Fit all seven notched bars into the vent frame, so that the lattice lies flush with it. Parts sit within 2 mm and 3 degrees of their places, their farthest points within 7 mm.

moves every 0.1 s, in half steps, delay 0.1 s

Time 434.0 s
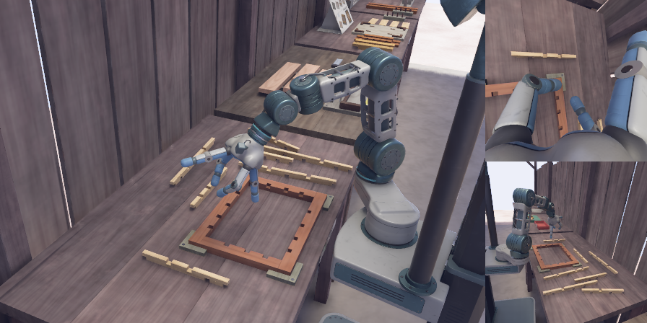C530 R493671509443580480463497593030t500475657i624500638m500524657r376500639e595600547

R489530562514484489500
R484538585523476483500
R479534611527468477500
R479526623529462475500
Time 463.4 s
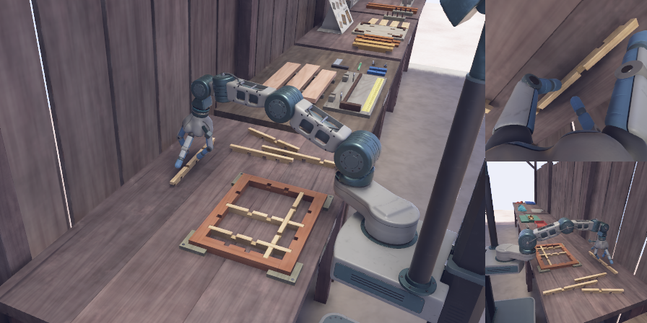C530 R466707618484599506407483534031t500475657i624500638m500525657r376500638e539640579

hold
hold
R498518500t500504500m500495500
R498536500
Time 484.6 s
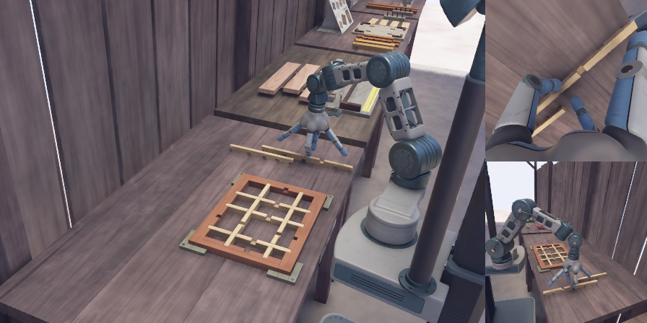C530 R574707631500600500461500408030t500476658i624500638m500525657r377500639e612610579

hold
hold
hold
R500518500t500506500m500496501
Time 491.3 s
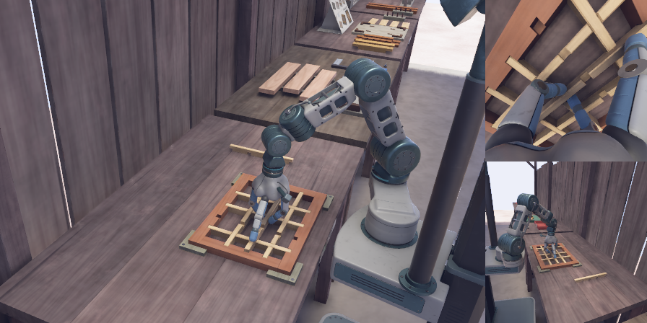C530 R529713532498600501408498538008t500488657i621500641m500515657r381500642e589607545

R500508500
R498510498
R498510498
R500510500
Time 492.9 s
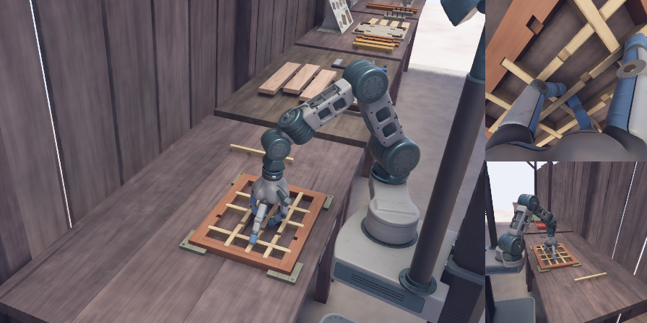C530 R529715532498600501408498538011t500486657i621500641m500516658r380500641e587607545

R500492500t500490500m500509499r499500499
R500480500t500490500i502500498m500509499r499500500
R502462506500496500500m500505500
R501450518500492500500t500498500i502500499r499500499
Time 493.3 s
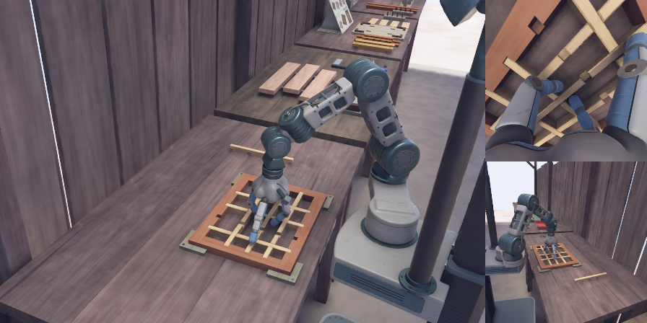C530 R529713532498600501408498538027t500478657i622500640m500523657r379500640e588607545

R500450544500482500500r497500498
R499460570500470498500
R498476598502458498500
R499488618502450498500
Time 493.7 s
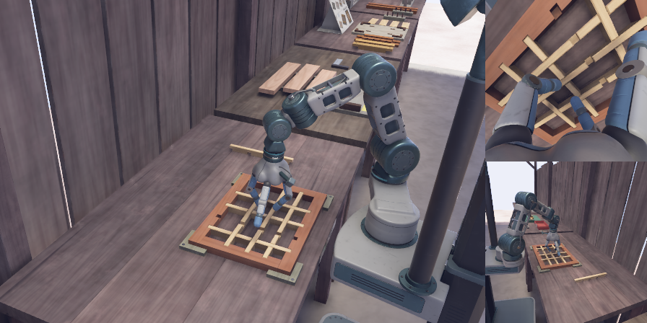C530 R529703543498600500402498522030t500476657i624500638m500525657r376500638e594603551

R501496626500446498500
R499500628500446500500e498516538
R497502628502446500500
R499502628502446500500
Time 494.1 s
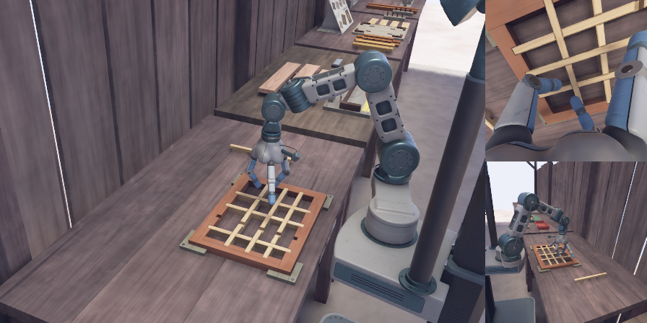C530 R529702570499600500401499483030t500476657i624500638m500525658r376500638e594606559

R497502628502444500500
R499500628502444498500
R499500628502444500500
R497500628502446500500
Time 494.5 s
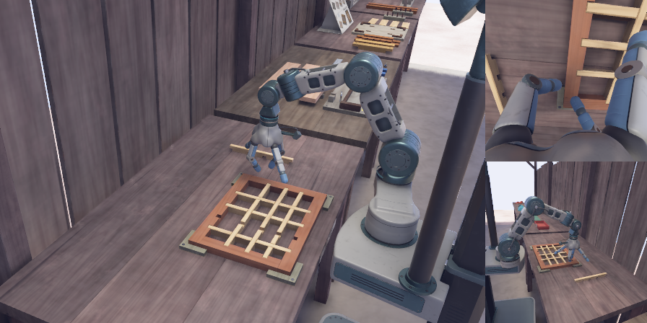C530 R529702597500600499416499445030t500476657i624500638m500525658r376500638e589610571

R497502628502446500500
R497502626502446500500
R497506614502450500500e474546557
R496512598504458500500e476548549
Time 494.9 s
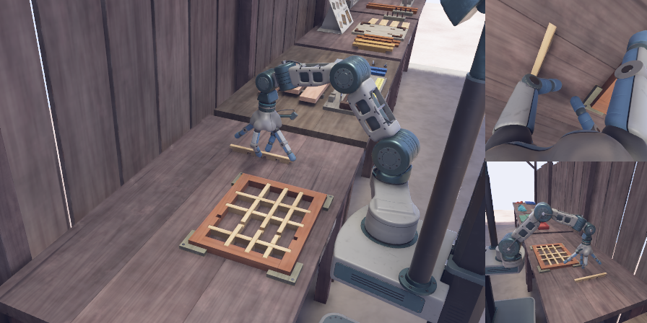C530 R529702621500600499440499420030t500476657i624500638m500525658r376500638e585616581

R497518570504470500500
R496522542502480500500
R495520518
R496514506
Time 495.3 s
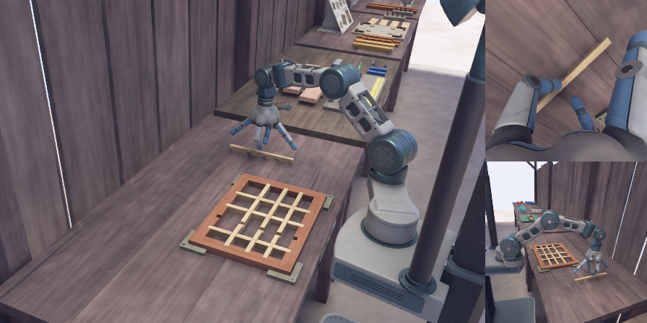C530 R529706637500600499462499408030t500476657i624500638m500525658r376500638e580625590

R498506498
hold
hold
hold
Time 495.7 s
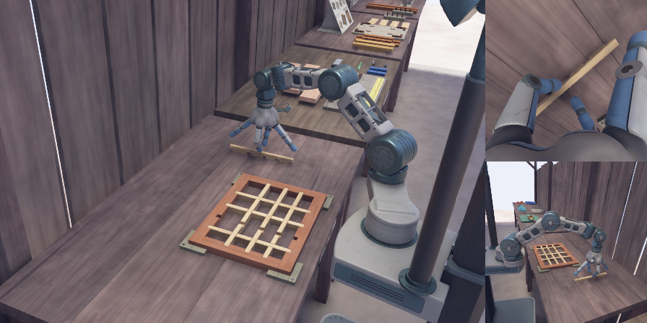C530 R529707638500600500462500408030t500476657i624500638m500525658r376500638e580625590

R494518502t500504500m500495500
R490536504
R492538504t500504500m500495500
R496528502t500504500m500495500
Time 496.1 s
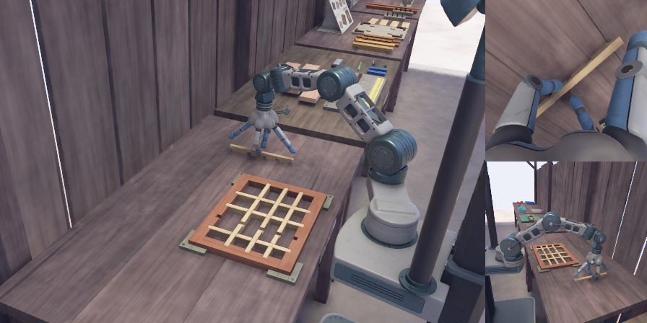C530 R528712638500600500462500408023t500479657i624500638m500521658r376500638e578628591

R500516500t500504500m500495500
R500510500t500504500m500495500
Rt500504500m500495500
Rt500504500m500495500
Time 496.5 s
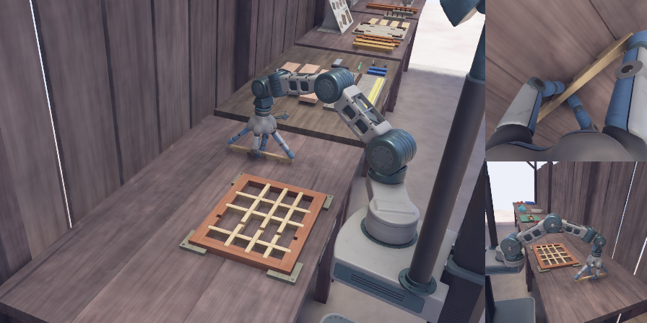C530 R527715638500600500462500408014t500483657i624500638m500516658r376500638e578628591

R500490500t500503498m500494497
R500480498t500510494i497500502m500483490r503500502
R500462496t500517489i494500505m500473481r506500505
R500448488t500519488i493500506m500471479r507500506
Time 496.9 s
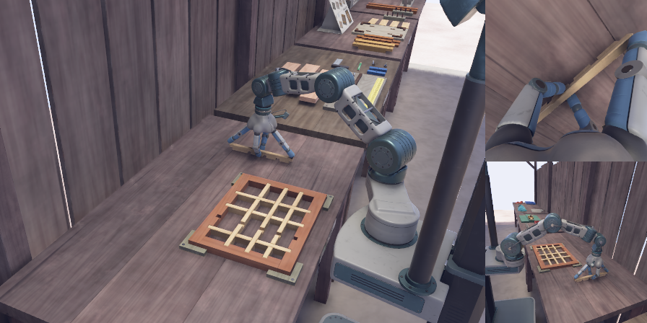C530 R527712638500600500462500408009t500485657i622500639m500513657r377500639e578627591

R497442468i493500505m500471480r507500505
R496448440t500518489i493500505r507500505
R494464410i493500505r507500505
R493480386
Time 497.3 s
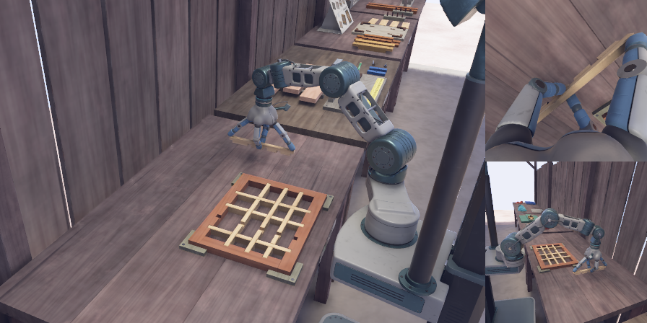C530 R527701629500600500461500408008t500486656i621500640m500513657r379500640e582618583

R491492372e527466437
R492498366
R494500364
R490500363
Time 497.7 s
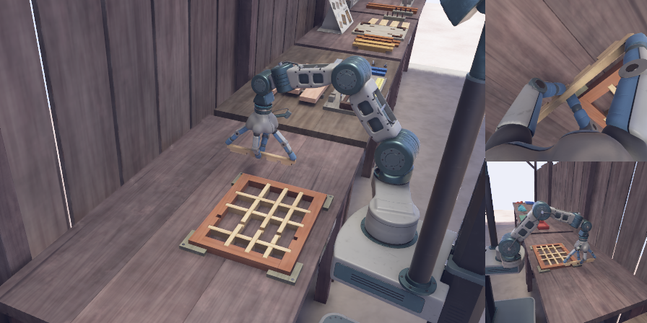C530 R525700602500600501461501408008t500486656i621500640m500513657r379500640e587611569

R490500363
R492500364496500500500
R492500366
R492498366
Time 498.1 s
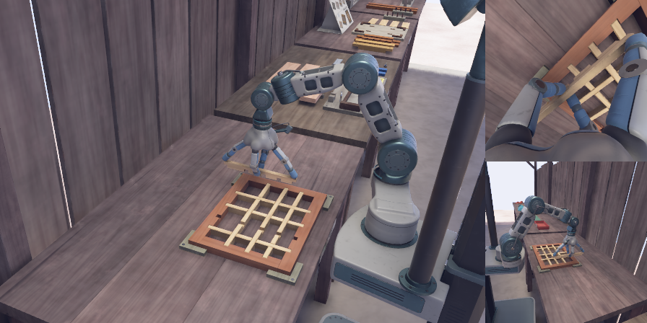C530 R523700573500600500461500408008t500486656i621500640m500513657r379500640e589607559

R490498365e498496458
R490500365e492504458
R491500370
R491500376
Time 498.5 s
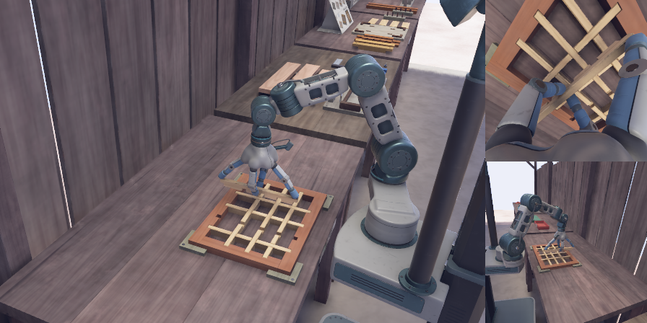C530 R521700545500600500461500408008t500486656i621500640m500513657r379500640e587606549

R494502398
R495502424
R498508458
R499518480
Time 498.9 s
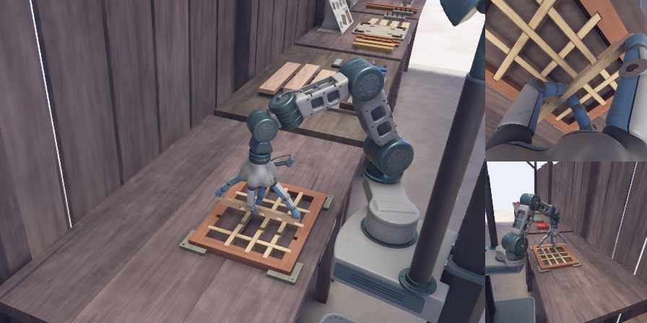C530 R520700525500600500461499408008t500486656i621500640m500513657r379500640e583607544

R500528494
R498530500498500502500
R500526502
R500516502
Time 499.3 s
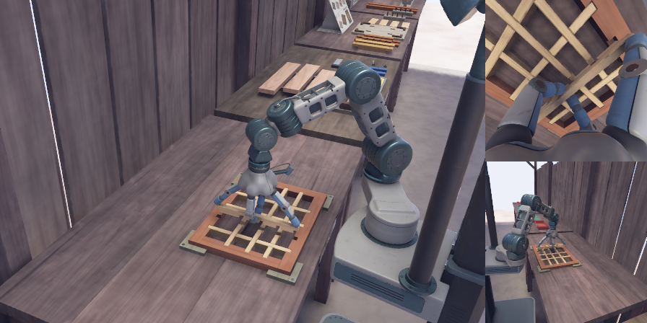C530 R520706523499600499461499408008t500486656i621500640m500513657r379500640e581608543

R500506500
R500502500
hold
hold
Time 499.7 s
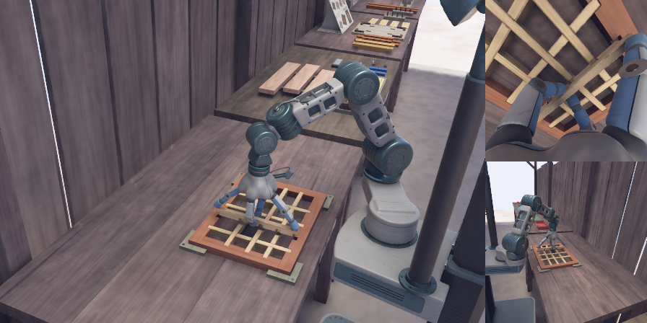C530 R520707524499600499461498408008t500486656i621500640m500513657r379500640e581608543

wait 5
R500500500
R500504498498500500500
R500508498
R500510500
R500510500
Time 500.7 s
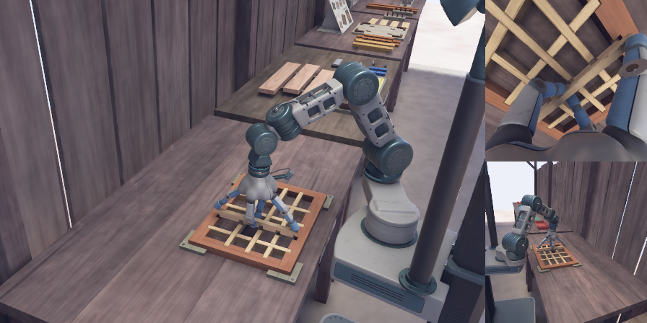C530 R520709523499600498461498408008t500486656i621500640m500513657r379500640e581609543

R500510500
R500510500
R500510502
R500510500t500518490i493500505m500470479r507500505
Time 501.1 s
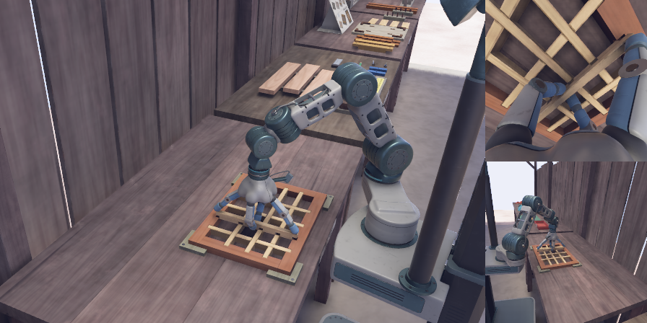C530 R520711523499600498461498408008t500486656i621500640m500513657r379500640e580609543

R500510500
R500512500
R500512500
R500508500
